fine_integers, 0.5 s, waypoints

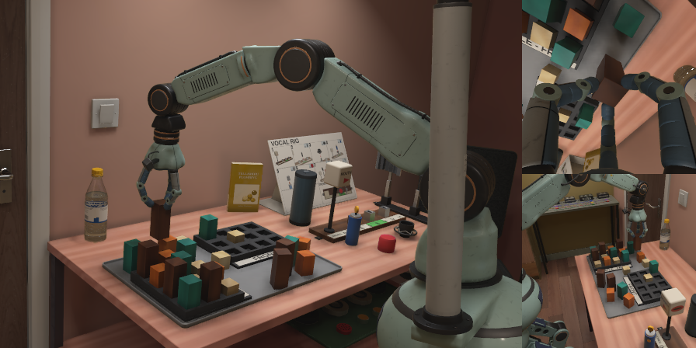R 621 95 163, 1 0 -100, 99 -17 1, 32, tips 0 -22 145, 23 12 146, -22 11 146. Base. Camera -327 1061 646, 55 -79 -28, -80 -59 11
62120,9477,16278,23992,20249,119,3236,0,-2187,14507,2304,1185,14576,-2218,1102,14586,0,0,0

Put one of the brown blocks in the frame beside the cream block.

57398,-2720,14801,24005,20256,70,1735,0,-1356,14181,717,409,13910,-519,501,13886,7,-5,0
